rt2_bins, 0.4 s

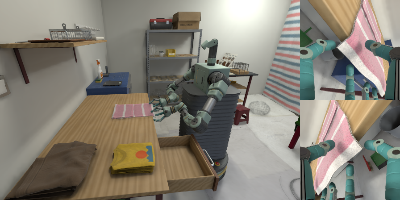R 520 -71 764, 95 10 -30, -30 -3 -95, 63, tips 0 -41 146, 34 20 146, -34 20 146. L 518 105 766, 95 -9 -31, 31 -3 95, 63, tips 0 41 146, 34 -19 146, -34 -20 146. Base. Camera 648 1193 1379, -8 -92 -39, -100 10 -1

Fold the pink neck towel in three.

0 128 129 132 128 128 128 173 128 130 128 126 127 129 130 127 129 128 128 132 128 128 128 172 128 127 128 127 129 128 130 129 128 128 128 128
